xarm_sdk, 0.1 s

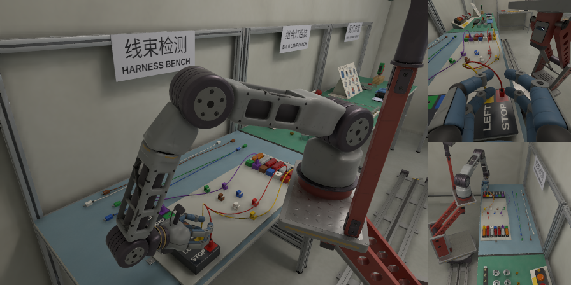R 486 213 933, -39 -84 -37, -91 42 0, 17, tips 18 -17 147, 18 16 146, -18 17 147, -18 -16 147. Base. Camera 236 792 1527, 32 -84 -44, -93 -38 3
arm.set_servo_cartesian([485.6, 212.7, 933.2, 179.6, -68.0, -114.7])
arm.set_gripper_position(116)
arm.move_thumb(18.1, -17.1, 146.7)
arm.move_index(18.4, 16.2, 146.3)
arm.move_middle(-18.4, 16.7, 146.7)
arm.move_ring(-18.4, -16.5, 146.9)
base.move(0.0, 0.0, 0.0)

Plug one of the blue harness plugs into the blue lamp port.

arm.set_servo_cartesian([490.1, 192.1, 975.9, 180.0, -56.2, -123.6])
arm.set_gripper_position(121)
arm.move_thumb(18.1, -17.4, 146.7)
arm.move_index(18.4, 16.1, 146.5)
arm.move_middle(-18.4, 16.9, 146.6)
arm.move_ring(-18.4, -16.7, 146.7)
base.move(-0.1, 0.0, 0.0)
